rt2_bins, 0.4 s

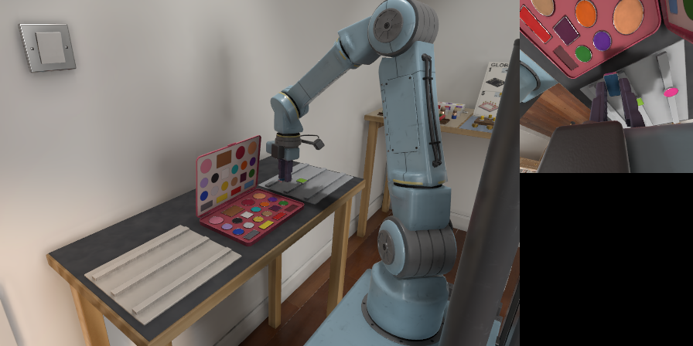R 430 -94 66, -3 7 -100, 95 -32 -5, 17. Camera -72 631 441, 59 -71 -38, -77 -63 -1

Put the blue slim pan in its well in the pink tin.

0 89 165 120 117 122 188 203
